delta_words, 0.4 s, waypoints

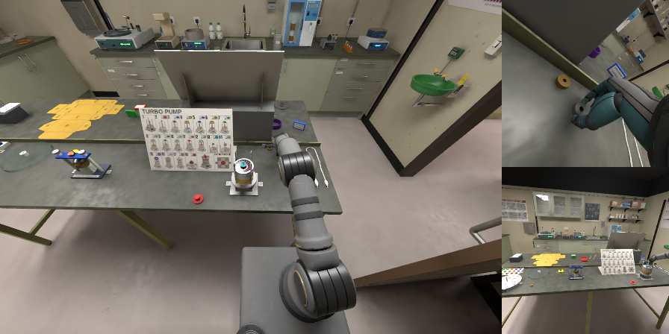R 156 672 674, 1 100 5, 31 -5 95, 15, tips 13 20 104, 13 58 105, 5 37 61. Base. Head 0 50. Camera 689, 0 77 64, 100 0 0

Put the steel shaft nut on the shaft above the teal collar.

R right 0 close 15t501511497i501489497m500500498 B500500500
